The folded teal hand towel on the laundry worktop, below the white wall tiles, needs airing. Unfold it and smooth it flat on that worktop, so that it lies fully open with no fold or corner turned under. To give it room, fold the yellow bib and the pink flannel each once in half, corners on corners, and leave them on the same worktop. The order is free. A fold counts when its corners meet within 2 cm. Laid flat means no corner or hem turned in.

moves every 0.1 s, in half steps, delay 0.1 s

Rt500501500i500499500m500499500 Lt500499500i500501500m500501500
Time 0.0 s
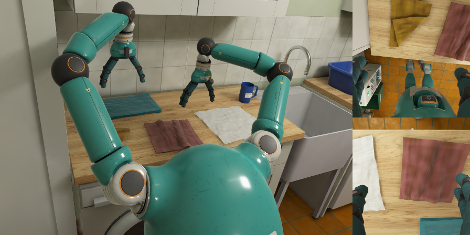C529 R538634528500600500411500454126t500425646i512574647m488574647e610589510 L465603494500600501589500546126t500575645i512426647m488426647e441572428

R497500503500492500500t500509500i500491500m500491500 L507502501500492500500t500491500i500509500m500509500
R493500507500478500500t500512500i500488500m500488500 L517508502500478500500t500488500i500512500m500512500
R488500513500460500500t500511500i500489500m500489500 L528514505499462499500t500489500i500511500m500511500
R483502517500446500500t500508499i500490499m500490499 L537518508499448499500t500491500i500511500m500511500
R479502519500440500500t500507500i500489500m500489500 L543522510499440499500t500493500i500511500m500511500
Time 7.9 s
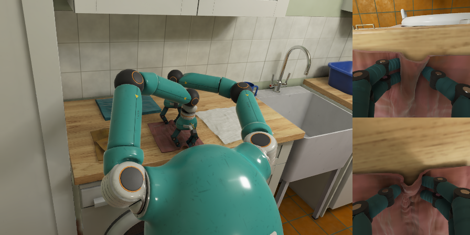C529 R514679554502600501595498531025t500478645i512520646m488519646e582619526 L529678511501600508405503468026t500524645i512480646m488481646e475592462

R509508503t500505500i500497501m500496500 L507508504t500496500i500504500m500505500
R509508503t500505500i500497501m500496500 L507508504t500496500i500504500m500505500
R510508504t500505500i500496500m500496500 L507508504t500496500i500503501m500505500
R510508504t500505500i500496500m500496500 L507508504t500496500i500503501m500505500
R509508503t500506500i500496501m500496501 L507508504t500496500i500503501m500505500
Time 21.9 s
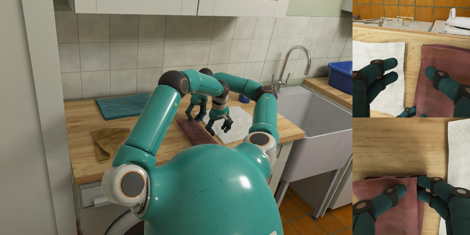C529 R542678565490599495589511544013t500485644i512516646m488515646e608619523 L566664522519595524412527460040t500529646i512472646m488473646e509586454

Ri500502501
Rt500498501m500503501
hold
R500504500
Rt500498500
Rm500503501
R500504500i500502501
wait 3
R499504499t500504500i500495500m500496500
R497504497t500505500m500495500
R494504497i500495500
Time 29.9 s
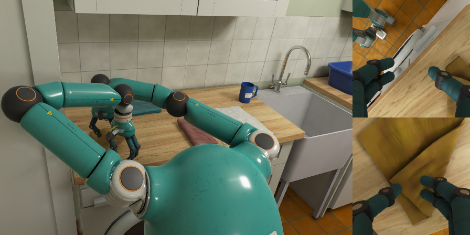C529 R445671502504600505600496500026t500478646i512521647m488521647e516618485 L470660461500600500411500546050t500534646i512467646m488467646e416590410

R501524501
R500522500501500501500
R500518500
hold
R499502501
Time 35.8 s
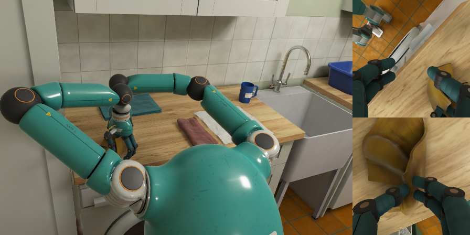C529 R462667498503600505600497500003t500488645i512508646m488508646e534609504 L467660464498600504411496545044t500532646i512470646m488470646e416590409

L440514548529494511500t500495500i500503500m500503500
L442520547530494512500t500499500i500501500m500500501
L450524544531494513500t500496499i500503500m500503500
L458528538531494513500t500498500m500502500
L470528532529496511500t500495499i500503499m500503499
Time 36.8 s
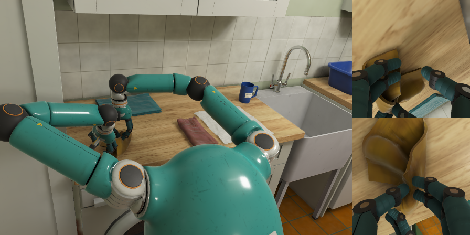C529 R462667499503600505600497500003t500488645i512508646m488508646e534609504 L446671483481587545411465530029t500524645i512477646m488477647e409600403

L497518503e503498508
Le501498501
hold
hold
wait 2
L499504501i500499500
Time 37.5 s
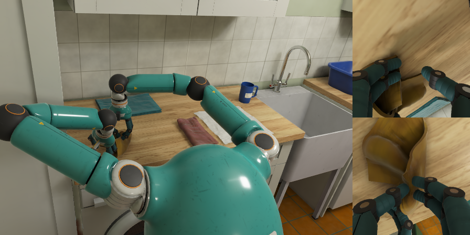C529 R462667499503600505600497500003t500488645i512508646m488508646e534609504 L445675484481587546411465530029t500524645i512478646m488477647e410600405

hold
L500506503
L499506504i500499501
L497506503
L499506501
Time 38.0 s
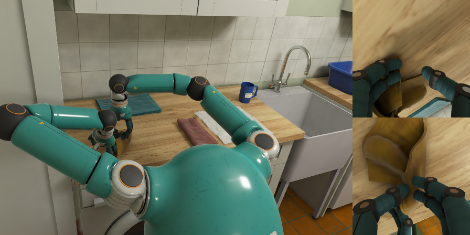C529 R462667498503600505600497500003t500488645i512508646m488508646e534609504 L445675485481587546411465530029t500524645i512479646m488477647e410601405

Li500497502
Li500496502
Li500495502
Li500494502
R503502500t500507498i500494498m500494498 Li500493502
R510502501t500505498i500495498m500495498
R517502502t500504498i500496498m500496498 Li500492502
R521504501t500504499i500496499
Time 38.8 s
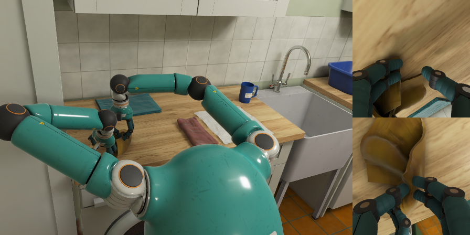C529 R464667498503600506600497500003t500488645i512509646m488509647e535608505 L445675485481587546411465530028t500524645i512480646m488477647e410601405

R520504500t500504499i500497499m500496499 Li500492502
R520504500m500497499 Li500491503
R518504501t500503499
R518504501 L499506501i500490503
R516502501
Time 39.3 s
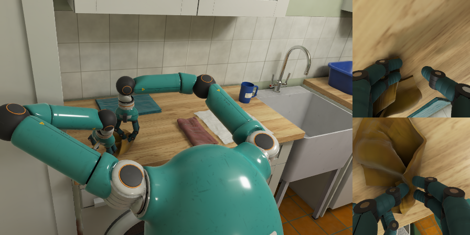C529 R469668498503600505600497500004t500488645i512509647m488509647e540608509 L445675485481587546411465530029t500524645i512479646m488477647e410601405

hold
R501500501 Li500489503
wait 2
Li500488503
R500500500
R503496500
R506490503 Li500487503
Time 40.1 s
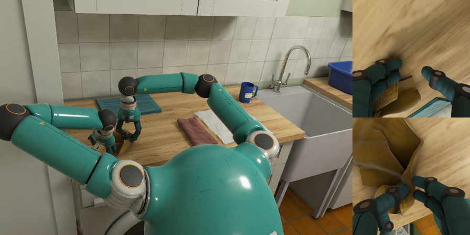C529 R471668498503600505600497500004t500488645i512509647m488509647e542608510 L445675485481587546411465530029t500524645i512479646m488477647e410601405

R510486504
R510486504
R509486503 Li500487503
R509488503 L500508500500498500500
Li500486503
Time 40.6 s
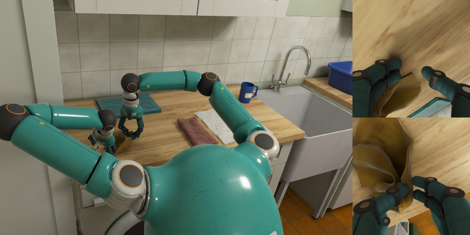C529 R473664499503600506600497500004t500488645i512509647m488509647e544606511 L445675485481587546411465530029t500524645i512478646m488477647e410601405

hold
hold
R515504495498502496500 L507508496496500499500
R532510489498504493500 L517508491491500497500i500485503
R538516486498506490500 L524508487487500496500
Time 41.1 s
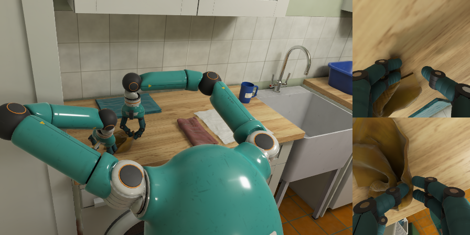C529 R476664498505600505600495499004t500488645i512509647m488509647e545605511 L446675485481588544411466530029t500524645i512478646m488477647e410600406

R536518485497506489500 L525508485486500495500
R535520484497506489500 L524508484486500495500i500485503
R534524482495508487500 L527510484484500496500i500485503
R529528481497508486500 L528510482484500496500i500485503
R525532482494506486500 L528510482486500495500
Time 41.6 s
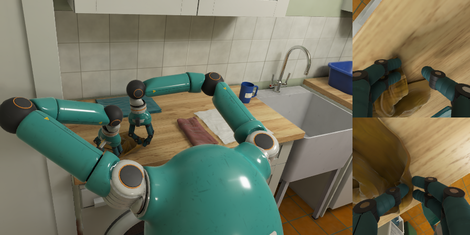C529 R486670494516599502599485493004t500488645i512509647m488509647e548607513 L453676481485593533410473534029t500524645i512477646m488477647e412598410

R521534484494506486500 L524510484487500496500
R518530487496506490500 L522510485487500496500
R512518490497504494500t500499500i500502500m500502500 L515508490
R508506497t500493500i500509500m500509500
R506500500t500489500i500514500m500514500 Li500485503
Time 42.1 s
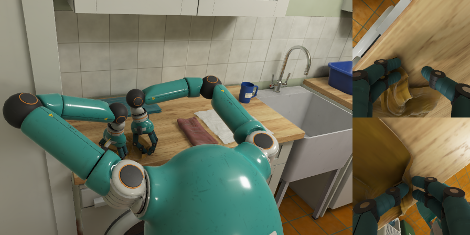C529 R491677490524597497596476489005t500487645i512509647m488509647e547611514 L458676478487596524409479536030t500524645i512477647m488477647e413597414

R506500500t500489500
R507500498t500490500
R507500498t500493500
R506502500t500495500
R506502500
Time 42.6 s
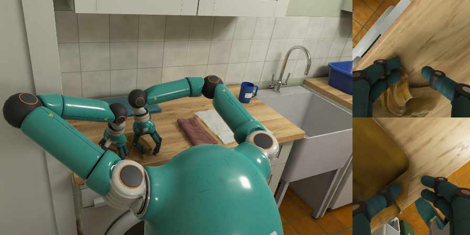C529 R492677490524597497596476489030t500475645i512522647m488522647e549610515 L458676477488596524409479536030t500524645i512476647m488477647e414597414

Rt500498501
hold
Rt500500501 Li500487502
hold
R501502501t500501500
R506502503
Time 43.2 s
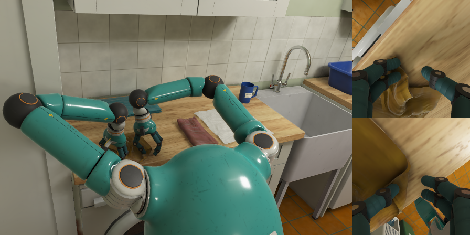C529 R493677490524597497596476489032t500473646i512523647m488523647e549610515 L458676477488596524409479536030t500524645i512476647m488477647e414597414

R513502504t500502500 Li500488503
R521500507e516492507
R526500508e524488507
R530502509t500501500e527490509 Li500489503
R531504508t500501500e527500512
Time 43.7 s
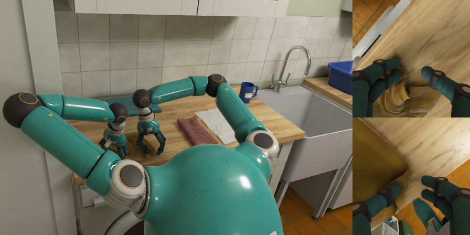C529 R497676491524597497596476489030t500475646i512523647m488523647e553609517 L458676477488596524409479536030t500524645i512475647m488477647e414597414

R531502511
R530502509t500502500 Li500490503
R528500508
R527500509 Li500491502
R524494509 Li500491502
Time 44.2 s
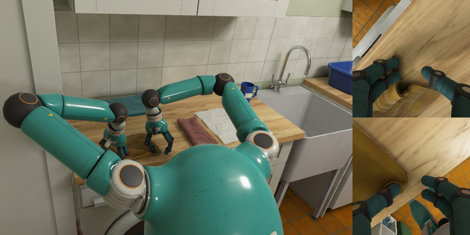C529 R505676493523597497597476489031t500474646i512523647m488523647e561608520 L458676477488596524409480536030t500524645i512475647m488477647e414597415

R523486508t500504499 L499510499i500492502
R510472504
R497462500t500500499 Li500492502
R487460496t500499500 Li500493502
R483464495
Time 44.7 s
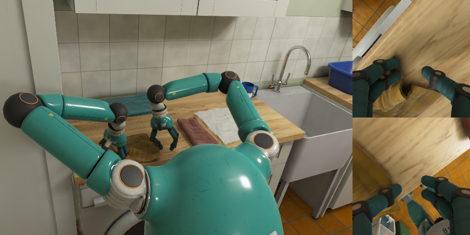C529 R509671494524597497596476489028t500477645i512523647m488523647e565606520 L458676477488596524409480536031t500524645i512475647m488477647e414597415

R487478496 Li500494502
hold
hold
Li500495502
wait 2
R497502503 Li500495502
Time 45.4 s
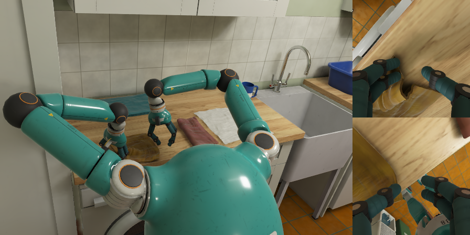C529 R507666493524597497596476489029t500476645i512523647m488523647e563603519 L458676477488596524409480536030t500524645i512475647m488477647e414597415

Li500496502
hold
hold
R475500506500492503500t500491500i500509500m500509500
R448500514500482506500t500490500i500510500m500510500 Li500496502
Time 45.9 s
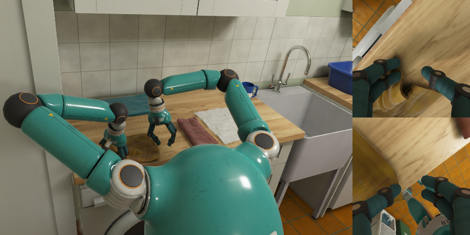C529 R506666494524597497596476490029t500476645i512523647m488523647e563604519 L458676477488596524409480536030t500524645i512476647m488477647e414597415

R425502520497472509500t500491500
R414502523497468511500m500505500 Li500496501
R413504525497464511500i500502500 Li500497501
R417504523499464513500
R423506523498464514500
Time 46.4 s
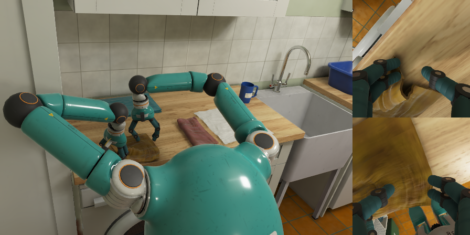C529 R485667499516599500597484517049t500466645i512532647m488533647e551608515 L458676477488596524409480536030t500524645i512476647m488477647e414597415

R427508522498464514500
R434512520499464513500
R442512517497466511500 Li500498502
R454510514499472510500
R465510511500480508500
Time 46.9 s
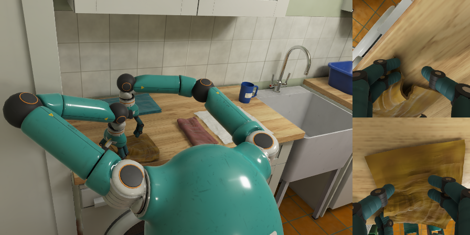C529 R468669505504600501588496547049t500466645i512533647m488533647e540613510 L458676477488596524409480536030t500524645i512476647m488477647e414597415

R472518509500488506500
R475528509
R479536508 Li500498501
R483534506500500500500
R490522502
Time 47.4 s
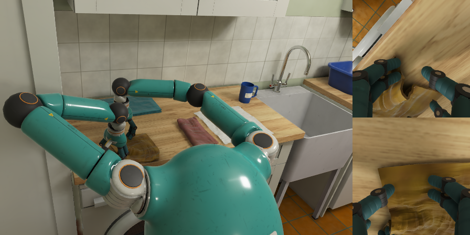C529 R461676507501600501584498554049t500466645i512533647m488533647e535617508 L458676477488596524409480536030t500524645i512477647m488477647e414597415

hold
R499502501
hold
hold
R500504500
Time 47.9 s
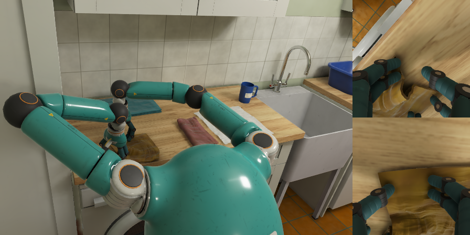C529 R460678507501600501584499554049t500466645i512533647m488533647e534619507 L458676477488596524409480536030t500524645i512477647m488477647e414597415

R500506500
R500506500
R499506501
R499506501 Li500498501
R500506500
